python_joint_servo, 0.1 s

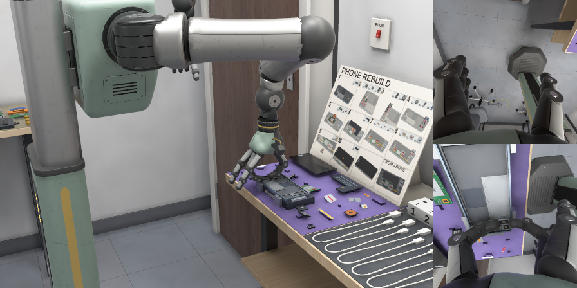R joints 91 28 -114 111 -68 -4 -8, 418 -116 28, -8 0 -100, -100 1 8, 13, tips 0 -18 129, 23 91 138, 0 13 131, -23 91 138. L joints 148 67 -136 133 -84 21 -122, 379 349 254, 0 0 -100, 0 -100 0, 126, tips 0 76 145, 23 -74 147, 0 -74 147, -23 -74 147. Torso joints 706. Base. Camera -225 -1324 632, 36 87 -34, 92 -40 -4
right.servo_j([1.582, 0.480, -1.995, 1.941, -1.184, -0.067, -0.133])
right.gripper.move(0.013)
right.move_thumb(0.000, -0.018, 0.129)
right.move_index(0.023, 0.091, 0.138)
right.move_middle(0.000, 0.013, 0.131)
right.move_ring(-0.023, 0.091, 0.138)
left.servo_j([2.588, 1.175, -2.374, 2.313, -1.465, 0.361, -2.133])
left.gripper.move(0.126)
left.move_thumb(0.000, 0.076, 0.145)
left.move_index(0.023, -0.074, 0.147)
left.move_middle(0.000, -0.074, 0.147)
left.move_ring(-0.023, -0.074, 0.147)
torso.move(0.706)
base.move(0.000, 0.000, 0.000)

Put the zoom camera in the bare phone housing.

right.servo_j([1.582, 0.479, -1.994, 1.941, -1.185, -0.067, -0.132])
right.gripper.move(0.015)
right.move_thumb(0.000, -0.019, 0.129)
right.move_middle(0.000, 0.014, 0.131)
right.move_ring(-0.023, 0.092, 0.137)
